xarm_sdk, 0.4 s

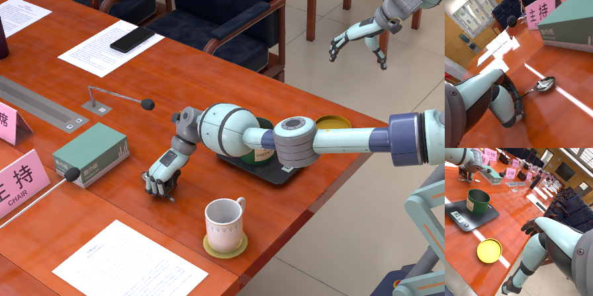R 464 -72 966, -1 0 -100, 97 26 -1, 96, tips 15 -21 117, 21 115 119, 4 116 120, -13 115 117. L 708 454 756, 1 5 -100, -19 -98 -5, 0, tips 18 -36 106, 19 -53 108, 7 -43 69, -10 -40 61. Camera -331 1417 2041, 51 -59 -63, -78 -62 -5
right.set_servo_cartesian([464.1, -72.3, 966.1, -179.4, 0.1, 104.9])
right.set_gripper_position(850)
right.move_thumb(15.3, -21.4, 117.4)
right.move_index(21.2, 115.1, 118.6)
right.move_middle(3.6, 115.6, 119.7)
right.move_ring(-13.0, 115.4, 116.6)
left.set_servo_cartesian([708.5, 454.2, 755.7, -177.1, 0.0, -10.9])
left.set_gripper_position(0)
left.move_thumb(17.9, -35.7, 105.9)
left.move_index(19.2, -53.1, 107.8)
left.move_middle(6.5, -43.4, 68.7)
left.move_ring(-10.2, -40.1, 60.8)

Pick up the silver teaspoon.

right.set_servo_cartesian([464.3, -72.1, 966.0, -179.4, 0.1, 104.9])
right.move_thumb(15.0, -22.2, 117.5)
right.move_index(21.1, 115.5, 118.8)
right.move_ring(-12.9, 114.6, 117.2)
left.set_servo_cartesian([707.2, 453.7, 775.8, -177.1, 0.0, -10.9])
left.move_thumb(18.2, -40.0, 104.1)
left.move_index(19.9, -48.9, 105.2)
left.move_middle(6.5, -43.4, 65.3)
left.move_ring(-10.2, -40.7, 58.1)
